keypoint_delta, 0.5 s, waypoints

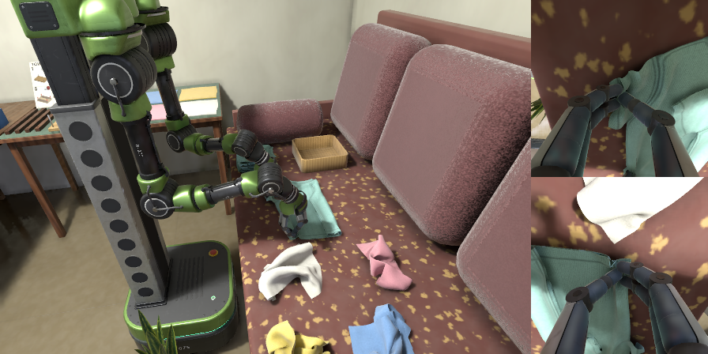R 55 732 784, 0 100 0, -96 0 -29, 0, tips 0 -5 146, 12 5 147, -12 7 147. L -30 731 1007, 0 100 -1, 99 0 15, 0, tips 0 7 146, 12 -5 147, -12 -5 147. Base. Camera 1454, -3 55 84, 100 5 0

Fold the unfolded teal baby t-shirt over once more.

R496499499t500528483i500480489m500477488 L487497499500500499500500499t500472483i500523487m500521488
